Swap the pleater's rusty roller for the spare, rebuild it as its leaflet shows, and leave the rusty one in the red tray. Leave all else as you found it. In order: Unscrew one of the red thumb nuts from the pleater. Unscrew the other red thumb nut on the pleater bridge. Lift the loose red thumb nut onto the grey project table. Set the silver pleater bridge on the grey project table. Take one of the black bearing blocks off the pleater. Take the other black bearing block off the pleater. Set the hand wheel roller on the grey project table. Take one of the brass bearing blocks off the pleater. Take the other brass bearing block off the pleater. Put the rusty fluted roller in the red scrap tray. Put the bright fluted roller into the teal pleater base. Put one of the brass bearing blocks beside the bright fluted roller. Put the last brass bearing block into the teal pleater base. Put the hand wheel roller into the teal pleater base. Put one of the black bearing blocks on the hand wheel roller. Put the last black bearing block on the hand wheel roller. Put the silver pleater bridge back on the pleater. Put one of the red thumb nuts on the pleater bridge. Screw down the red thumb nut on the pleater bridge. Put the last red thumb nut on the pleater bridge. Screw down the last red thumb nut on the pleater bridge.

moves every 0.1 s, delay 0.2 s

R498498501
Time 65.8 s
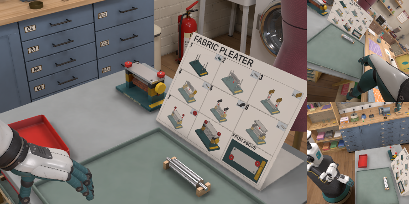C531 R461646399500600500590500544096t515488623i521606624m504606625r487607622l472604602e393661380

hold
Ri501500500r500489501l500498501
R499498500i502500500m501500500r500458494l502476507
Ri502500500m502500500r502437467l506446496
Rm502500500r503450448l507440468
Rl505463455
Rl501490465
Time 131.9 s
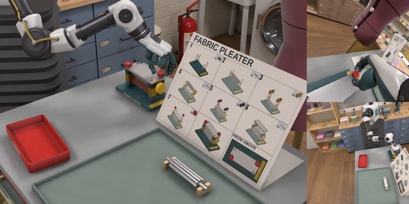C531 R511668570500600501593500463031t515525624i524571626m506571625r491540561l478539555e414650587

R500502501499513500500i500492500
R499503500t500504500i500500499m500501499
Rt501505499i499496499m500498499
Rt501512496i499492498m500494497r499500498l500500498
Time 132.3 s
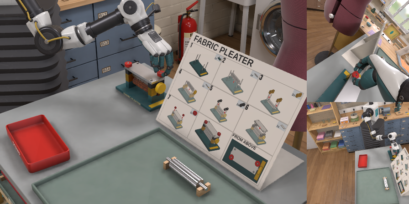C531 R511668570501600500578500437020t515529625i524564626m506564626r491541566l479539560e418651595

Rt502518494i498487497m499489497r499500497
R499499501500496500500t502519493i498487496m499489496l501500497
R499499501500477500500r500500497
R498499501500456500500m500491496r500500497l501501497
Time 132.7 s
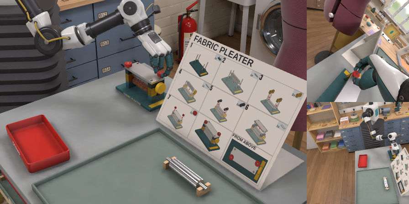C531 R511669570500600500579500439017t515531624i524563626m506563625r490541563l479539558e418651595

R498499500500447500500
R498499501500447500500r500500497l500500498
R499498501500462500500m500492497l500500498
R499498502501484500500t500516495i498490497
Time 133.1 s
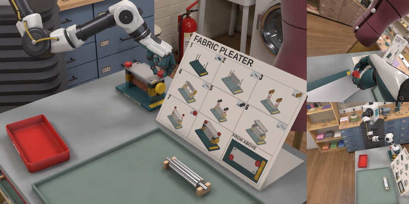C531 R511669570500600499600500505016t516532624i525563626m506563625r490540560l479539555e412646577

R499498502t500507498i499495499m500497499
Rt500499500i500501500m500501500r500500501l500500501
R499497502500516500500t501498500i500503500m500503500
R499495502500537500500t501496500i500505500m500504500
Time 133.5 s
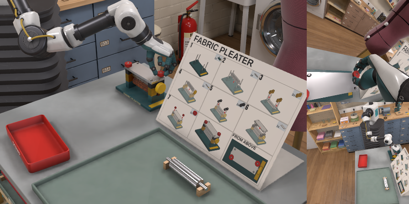C531 R511669570500600500598500519017t516531624i525563626m505564625r490540559l479540553e412644574

R499495502500550500500t500494500i499507500m500506500r500500502l501500502
R500496501499555500500m501505500r500501503l500500503
R500498502499546500500t499504500i499493499m501496500r500500506l500500505
R500500502499524500500t499505500i500493499m501489500
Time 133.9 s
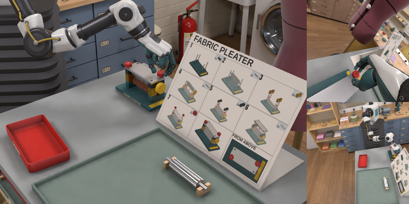C531 R511668570500600501594501465029t516526624i524570626m505569625r490540561l479539555e413649584

R500502500499508500500i500494500
Rt500503500i500501500m500501499
Rt500501500i499499500m500498499
R498499502t501509498i499495499m499494498r500500498l501500498
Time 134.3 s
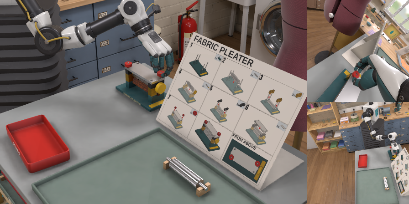C531 R511669570500600500578500437021t515529624i524565626m507564626r490540566l478539560e418651595

Rt501512496i499492497m499490497r500500497
R499498501500489500500t501512496i499491497r500500497l501500497
R499498501500468500500t501513495i499491497m500491496r500500497
R498498501500451500500t501514496m500492497r500500497l500500498
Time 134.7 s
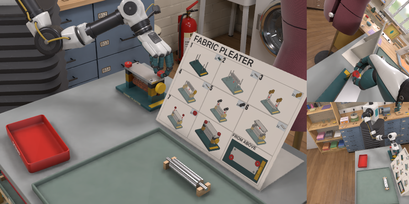C531 R511669570500600500579500438018t515531624i524565625m506564625r490540564l479539558e418651596

R498498501500446500500r500500497l500500498
R499497501501451499500t501516495i498490498m500491497r500500497l500500498
R499497502501471499500r500500497l500501498
R499497502501489499500t500511497i499493498m500493498r500500499l500500499
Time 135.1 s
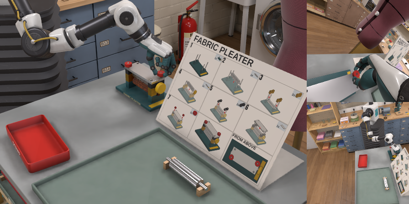C531 R511669570499600499600501502017t516532624i524564625m506563625r490540560l479540555e412647580

R499498502500498500500t500503499i500498499m500498499r500500501l500500501
R499498502500505500500t500499500i500502500m500501500
R499496502500525500500t500497500i500504500m500504500
R499494502500544500500t500496500i500505500m500505500
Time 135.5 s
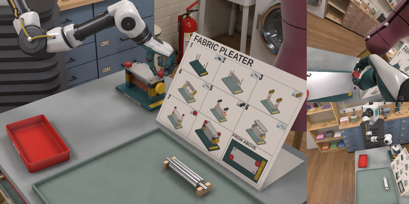C531 R511669570500600500599500517019t515530624i524565625m505564625r490540560l478540555e412644575

R499494502500553500500
R500496502500554500500t500503501i499496500m501496500r500500506l501499505
R500499502499539500500i499494500
R500502501t500504500m501497500
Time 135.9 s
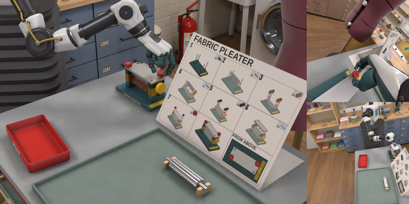C531 R511668570500600501586501449026t515527624i524568625m506568626r490540562l479539556e416651591

R499503500499504500500t500503500i500499500l500500501
Rt501507498i500497499m500495498r500500499l500500499
Rt501515496i499494498m499492497r500500497l500500498
Rt502520493i498490497m499489496l501500497
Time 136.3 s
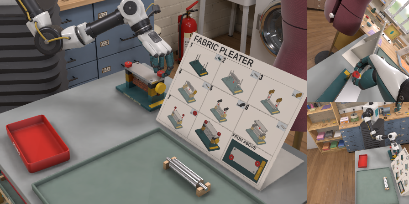C531 R511669570500600500578500438021t515530625i524565626m507566626r490540566l479539560e418651595

R499499501500499500500r500500497
R499499500500482500500i499490497r500500497l501501497
R499499500500459500500t501514496i499492498m500492497
R498498500500448500500r500500497l500500498
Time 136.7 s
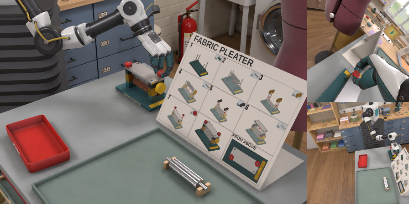C531 R511669570500600500584500446017t516532624i524564625m506564625r491540562l479539556e416651593

R499498500500446500500t500517495i498492498m500492497r500500497l500500498
R499498501500458500500t500519493i498490497m500491496l500500498
R499498502501479499500r499501498l500501498
Rt499509497i499495498m500495498r500500499l500500499
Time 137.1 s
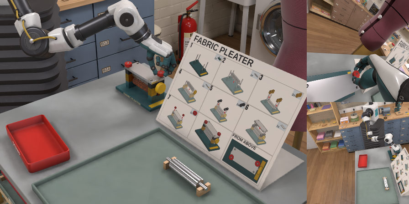C531 R511669570500600499599500514017t517532624i524564625m506564625r491540559l479540553e412644575

Rt500499500i501500500m500500501r500500501l500500501
R499497502500512500500t500498500i500503500m500502500
R499495502500533500500t501496500i500504500m500504500
R499495502500548500500t500493500i499506500m500506499r500500502l500500502
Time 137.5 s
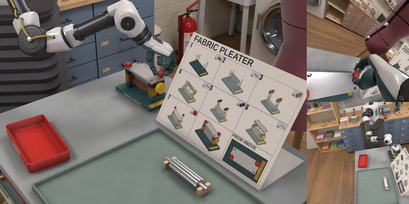C531 R511669570500600500599500513021t516530624i524566625m506565626r491540559l479540553e411645575

R500495502500555500500l501499503
R500497502499550500500t499505500i500493500m501495500r499500507l500499506
R500500502499529500500t499506500i500489500m501489500
R500503500499510500500i500492500
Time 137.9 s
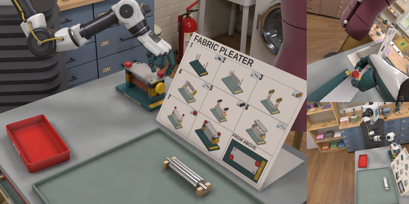C531 R511668571500600501583500444029t516525624i524569625m506569625r490540562l479539557e417651593

Rt499504500i500502500m500502500
Rt500505499i499497499m500498499
Rt501512496i499493498m499494497r500501498l501501498
Rt502517494i498487496m499489496r500500497
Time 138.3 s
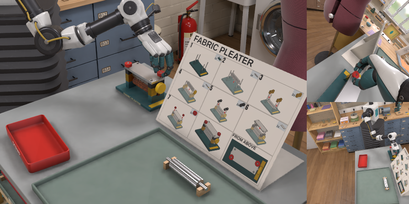C531 R511669570501600500578500437021t515530625i524565626m507566626r490540566l478539560e418651595

R499499501500493501500t502518494i498487496m499489496l501500497
R499499501500472501500t502517495m500491497r500500497l501500497
R498498501500454500500t502512497i498491498m500494498r500500497
R498498500500446499500t501514496m501493498r500500497l501500498
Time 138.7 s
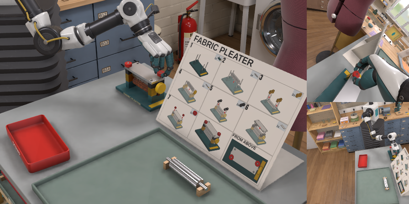C531 R511669570500600500583500445017t515532624i524563625m505563625r490540563l479539557e417651595

R498499501500448499500t501517494i498489497m500492497r500500497l500500498
R499498501501466500500t500518494i498488496m500491497l500500498
R499498502501487500500t500514495i498490497m500493497
Rt500505499i499497499m500497499r500500501l501500500
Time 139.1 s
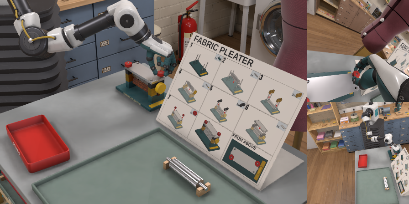C531 R511669570500600500598500517017t516532624i524563626m506563625r490540559l479540554e412644575

R499498502500503500500t500499500i500501500m500501500l500500501
R499497502500520500500t501497500i500504500m500503500
R499495502500540500500t501496500i500505500m500505500
R499495502500552500500t500493500i500507500m501507500r500500502l501500502
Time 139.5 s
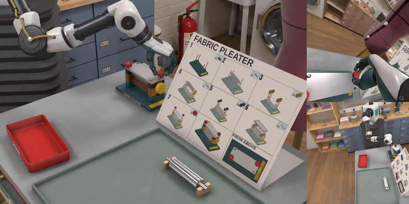C531 R511669570500600500599500514020t516530624i524565626m505565626r490540560l479540554e412644574

R500495501500555500500t499498500i500501500m501501500r500500506l501500504
R500498502499542500500t499505500i500493500m501495500l500499505
R500502502499521500500t499505500i500493499m500489499
Rt500505500i500493499m500499499l500500501
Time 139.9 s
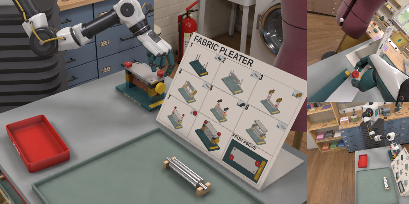C531 R511668571500600501584501445029t516525624i524569626m506569626r490539564l479539558e416651590

R498501500t500504500i500499499m500501499
Rt500503499i499498499m500497499
Rt501509497i498494498m499492498r500501498l500500498
Rt501516495i498489498m499489497r500500497l501500497
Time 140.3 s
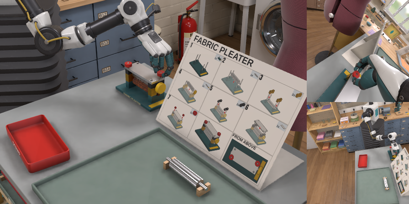C531 R511669571500600501578500437020t515531624i524565625m507567625r490540566l479539559e418651595

R499499500499486500500t501517494i498488497m499489496r500500497
R498499500499463500500r500500497l501501497
R498499500500449500500t501517494i498491497r500500497
R498499500501446500500r500500497l500500498
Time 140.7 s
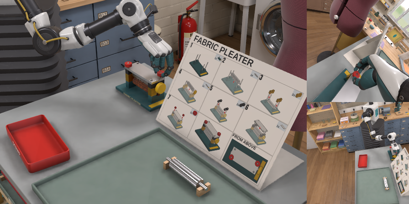C531 R511669570500600500587500450017t516532624i524563625m505564625r490540563l479539557e417651594

R498498500501455500500r500500497l500500498
R499498501500475500500
Rt499510497i499494498m501495498
Rt500502500i500499500m500499500r500500501l500500501
